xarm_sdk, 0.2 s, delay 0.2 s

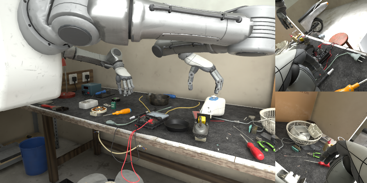R 607 -363 221, 22 3 -98, 13 -99 0, 84, tips 10 1 134, 25 101 136, 7 101 135, -12 102 132. L 690 105 126, 0 0 -100, 34 94 0, 42, tips 14 -22 134, 25 -80 135, 6 -80 135, -11 -80 131. Camera -220 -582 389, 82 53 -22, 54 -84 -1
right.set_servo_cartesian([607.4, -363.2, 221.5, 179.9, -12.8, 7.4])
right.set_gripper_position(687)
right.move_thumb(10.5, 0.8, 133.8)
right.move_index(25.2, 100.9, 135.5)
right.move_middle(6.5, 100.8, 135.3)
right.move_ring(-11.8, 101.8, 131.8)
left.set_servo_cartesian([689.9, 104.8, 125.9, -179.9, 0.2, 160.1])
left.set_gripper_position(340)
left.move_thumb(13.9, -21.9, 134.0)
left.move_index(24.8, -79.5, 135.4)
left.move_middle(6.3, -79.7, 135.2)
left.move_ring(-11.2, -80.3, 131.3)

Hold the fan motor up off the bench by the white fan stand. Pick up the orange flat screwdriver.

right.set_servo_cartesian([611.2, -361.8, 218.2, 179.9, -12.8, 7.4])
right.set_gripper_position(670)
right.move_thumb(10.4, 2.8, 133.8)
right.move_index(25.2, 99.9, 135.5)
right.move_middle(6.5, 98.8, 135.3)
right.move_ring(-11.8, 100.7, 131.8)
left.set_servo_cartesian([690.5, 105.8, 123.8, -179.9, 0.2, 160.1])
left.set_gripper_position(339)
left.move_thumb(13.6, -22.3, 134.0)
left.move_index(24.7, -79.2, 135.8)
left.move_middle(6.3, -79.2, 135.3)
left.move_ring(-11.3, -79.8, 131.3)
